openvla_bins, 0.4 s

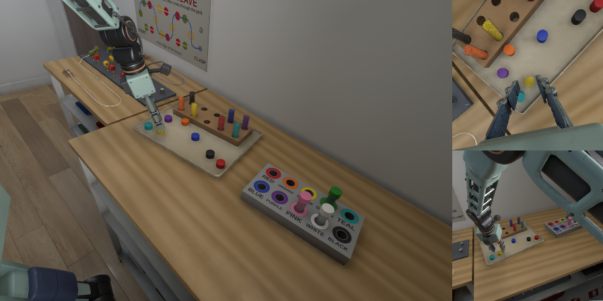R -221 -98 791, 14 68 72, 37 64 -67, 43. Base. Camera 517, 10 -75 -65

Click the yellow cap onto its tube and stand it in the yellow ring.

127 138 136 128 128 128 80 128 128 128
